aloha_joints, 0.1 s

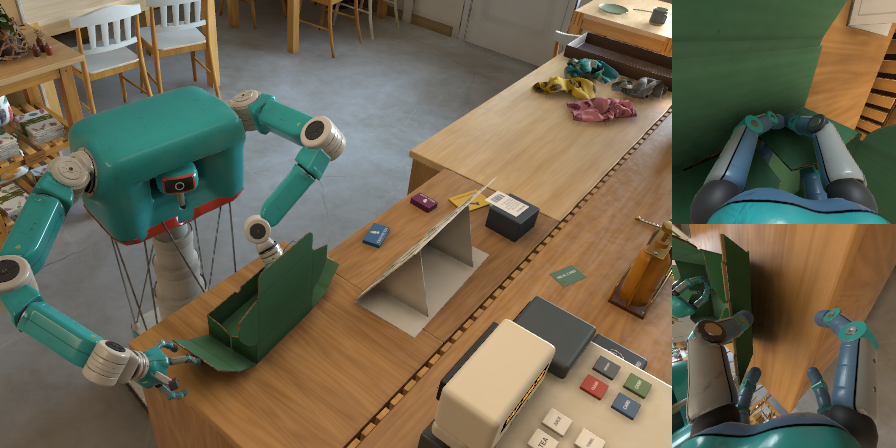R joints 63 62 -62 69 -53 75 -50, 535 -291 857, -5 67 -74, -51 -65 -56, 88, tips 0 -50 123, 50 0 123, 0 51 123, -50 0 123. L joints 103 27 -111 106 -127 70 170, 504 82 816, 62 12 -77, 42 79 46, 2, tips 0 8 123, 7 0 122, 0 -7 122, -7 0 123. Torso joints 373. Base. Camera 1348 -644 1973, -55 55 -63, 68 73 5
[1.793, 0.472, -1.945, 1.845, -2.224, 1.216, 2.976, 0.02, 0.000, 0.008, 0.123, 0.007, 0.000, 0.122, 0.000, -0.007, 0.122, -0.007, 0.000, 0.123, 1.102, 1.081, -1.081, 1.205, -0.917, 1.302, -0.879, 0.70, 0.000, -0.050, 0.123, 0.050, 0.000, 0.123, 0.000, 0.051, 0.123, -0.050, 0.000, 0.123, 0.373, 0.000, 0.000, 0.000]

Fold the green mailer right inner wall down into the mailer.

[1.779, 0.449, -1.965, 1.839, -2.265, 1.234, 3.007, 0.00, 0.000, -0.005, 0.115, -0.010, 0.000, 0.111, 0.000, 0.010, 0.110, 0.012, 0.000, 0.111, 1.110, 1.074, -1.088, 1.289, -0.938, 1.245, -0.801, 0.70, 0.000, -0.050, 0.123, 0.051, 0.000, 0.123, 0.000, 0.052, 0.123, -0.051, 0.000, 0.123, 0.373, 0.000, 0.000, 0.000]
